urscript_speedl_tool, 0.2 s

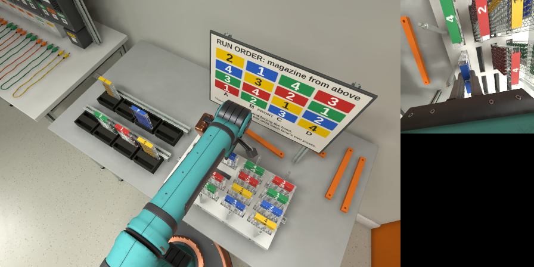R 71 778 344, 0 100 0, -54 0 -84, 13. Base. Camera 905, -3 88 48, 100 3 0

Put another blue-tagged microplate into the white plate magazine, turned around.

speedl(in_tool([0.000, 0.000, 0.000, 0.00, 0.00, 0.00]), a=5)
rq_move(178)
set_base([0.000, 0.000, 0.00])
